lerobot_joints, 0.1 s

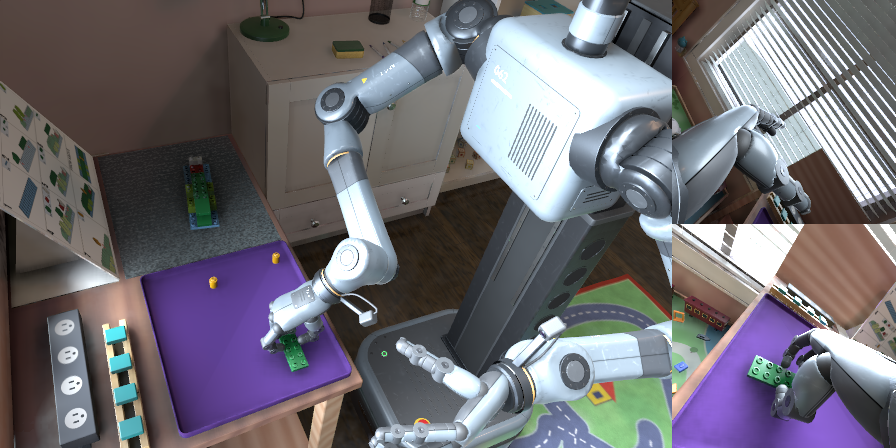R joints 51 23 -86 92 12 -79 103, 529 59 20, 6 0 -100, 99 -12 6, 14, tips 17 24 108, 26 66 109, 6 44 66, -13 42 58. L joints -31 32 1 130 -25 -11 150, 498 320 296, 78 -62 2, -62 -78 8, 96, tips 17 13 122, 29 -106 123, 6 -107 125, -18 -107 121. Torso joints 647. Base. Camera 731 543 849, -34 -63 -70, -92 38 10
{"right_j1.pos": 51.1, "right_j2.pos": 22.6, "right_j3.pos": -86.3, "right_j4.pos": 92.3, "right_j5.pos": 11.6, "right_j6.pos": -78.5, "right_j7.pos": 102.5, "right_grip.pos": 15, "right_thumb_x.pos": 17.0, "right_thumb_y.pos": 24.2, "right_thumb_z.pos": 107.8, "right_index_x.pos": 25.7, "right_index_y.pos": 65.7, "right_index_z.pos": 109.1, "right_middle_x.pos": 5.6, "right_middle_y.pos": 44.1, "right_middle_z.pos": 65.6, "right_ring_x.pos": -13.5, "right_ring_y.pos": 42.2, "right_ring_z.pos": 58.4, "left_j1.pos": -31.2, "left_j2.pos": 32.5, "left_j3.pos": 1.3, "left_j4.pos": 129.7, "left_j5.pos": -24.8, "left_j6.pos": -11.0, "left_j7.pos": 149.9, "left_grip.pos": 100, "left_thumb_x.pos": 16.8, "left_thumb_y.pos": 12.6, "left_thumb_z.pos": 122.0, "left_index_x.pos": 29.1, "left_index_y.pos": -106.0, "left_index_z.pos": 123.5, "left_middle_x.pos": 5.6, "left_middle_y.pos": -106.9, "left_middle_z.pos": 124.6, "left_ring_x.pos": -18.0, "left_ring_y.pos": -107.0, "left_ring_z.pos": 121.0, "t1.pos": 646.9, "forward.pos": 0.0, "left.pos": 0.0, "turn_left.pos": 0.0}

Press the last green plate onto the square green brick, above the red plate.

{"right_j1.pos": 50.9, "right_j2.pos": 26.2, "right_j3.pos": -84.7, "right_j4.pos": 96.8, "right_j5.pos": 12.1, "right_j6.pos": -79.8, "right_j7.pos": 101.4, "right_grip.pos": 11, "right_thumb_x.pos": 17.3, "right_thumb_y.pos": 25.9, "right_thumb_z.pos": 107.1, "right_index_x.pos": 25.7, "right_index_y.pos": 61.7, "right_index_z.pos": 107.8, "right_middle_x.pos": 5.6, "right_middle_y.pos": 44.0, "right_middle_z.pos": 65.9, "right_ring_x.pos": -13.2, "right_ring_y.pos": 41.4, "right_ring_z.pos": 59.1, "left_j1.pos": -31.2, "left_j2.pos": 32.5, "left_j3.pos": 1.2, "left_j4.pos": 129.7, "left_j5.pos": -24.9, "left_j6.pos": -11.1, "left_j7.pos": 149.9, "left_grip.pos": 100, "left_thumb_x.pos": 16.8, "left_thumb_y.pos": 12.6, "left_thumb_z.pos": 122.0, "left_index_x.pos": 29.1, "left_index_y.pos": -105.9, "left_index_z.pos": 123.5, "left_middle_x.pos": 5.6, "left_middle_y.pos": -106.9, "left_middle_z.pos": 124.6, "left_ring_x.pos": -18.0, "left_ring_y.pos": -107.0, "left_ring_z.pos": 121.0, "t1.pos": 646.9, "forward.pos": 0.0, "left.pos": 0.0, "turn_left.pos": 0.0}
